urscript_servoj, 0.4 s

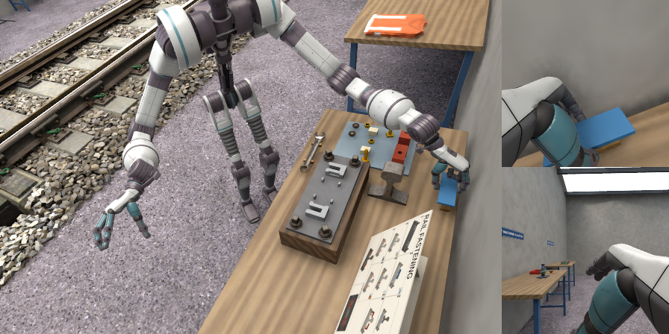R joints 3 35 22 115 -19 -47 90, 613 -669 274, 77 -22 -60, 21 -79 57, 119, tips 21 -14 152, 30 130 154, 6 130 155. L joints 55 27 -18 61 14 -53 48, 929 450 74, 23 -16 -96, -80 -60 -9, 31, tips 21 -22 153, 22 -93 154, 9 -55 79. Torso joints 520. Base. Camera 1362 -418 1112, -67 20 -71, 44 88 -17
servoj([0.0475, 0.6190, 0.3920, 2.0056, -0.3278, -0.8137, 1.5666]) # right
rq_move(0) # right
set_thumb([0.021, -0.014, 0.152]) # right
set_index([0.030, 0.130, 0.154]) # right
set_middle([0.006, 0.130, 0.155]) # right
servoj([0.9546, 0.4770, -0.3178, 1.0647, 0.2504, -0.9185, 0.8384]) # left
rq_move(188) # left
set_thumb([0.021, -0.022, 0.153]) # left
set_index([0.022, -0.093, 0.154]) # left
set_middle([0.009, -0.055, 0.079]) # left
set_torso([0.520])
set_base([0.000, 0.000, 0.0000])

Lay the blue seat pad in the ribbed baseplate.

servoj([0.8931, 0.4846, -0.3065, 1.3630, 0.1873, -1.1407, 0.9255]) # left
rq_move(220) # left
set_thumb([0.022, -0.039, 0.150]) # left
set_index([0.024, -0.076, 0.152]) # left
set_base([0.000, 0.000, -0.0001])
